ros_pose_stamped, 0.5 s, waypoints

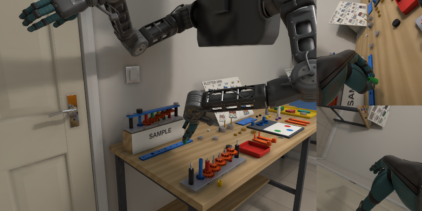R 744 -135 534, 53 -72 -44, 75 64 -15, 96, tips 15 -12 123, 21 106 124, 4 106 125, -13 107 122. L 254 -43 86, 18 -38 -91, 90 43 0, 8, tips 15 -34 124, 24 -58 126, 6 -57 125, -10 -42 57. Base. Camera 923 579 451, -62 -75 -23, -77 64 -2
right_pose: {position: {x: 0.7445, y: -0.1351, z: 0.5343}, orientation: {x: 0.319, y: 0.787, z: -0.277, w: 0.449}}
right_gripper: {position: 0.0960}
right_thumb: {thumb_x: 0.0150, thumb_y: -0.0120, thumb_z: 0.1231}
right_index: {index_x: 0.0211, index_y: 0.1056, index_z: 0.1242}
right_middle: {middle_x: 0.0039, middle_y: 0.1063, middle_z: 0.1253}
right_ring: {ring_x: -0.0125, ring_y: 0.1067, ring_z: 0.1216}
left_pose: {position: {x: 0.2539, y: -0.0435, z: 0.0865}, orientation: {x: 0.523, y: 0.824, z: -0.115, w: 0.184}}
left_gripper: {position: 0.0080}
left_thumb: {thumb_x: 0.0148, thumb_y: -0.0342, thumb_z: 0.1240}
left_index: {index_x: 0.0237, index_y: -0.0577, index_z: 0.1260}
left_middle: {middle_x: 0.0063, middle_y: -0.0567, middle_z: 0.1245}
left_ring: {ring_x: -0.0101, ring_y: -0.0420, ring_z: 0.0570}
base: {forward: 0.0000, left: 0.0000, turn_left: 0.000}

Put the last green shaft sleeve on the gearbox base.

right_pose: {position: {x: 0.7445, y: -0.1350, z: 0.5341}, orientation: {x: 0.319, y: 0.787, z: -0.277, w: 0.449}}
left_pose: {position: {x: 0.2841, y: 0.1011, z: 0.1185}, orientation: {x: 0.260, y: 0.940, z: -0.059, w: 0.213}}
left_gripper: {position: 0.0000}
left_thumb: {thumb_x: 0.0158, thumb_y: -0.0407, thumb_z: 0.1220}
left_index: {index_x: 0.0227, index_y: -0.0529, index_z: 0.1245}
left_middle: {middle_x: 0.0061, middle_y: -0.0549, middle_z: 0.1236}
left_ring: {ring_x: -0.0101, ring_y: -0.0420, ring_z: 0.0569}
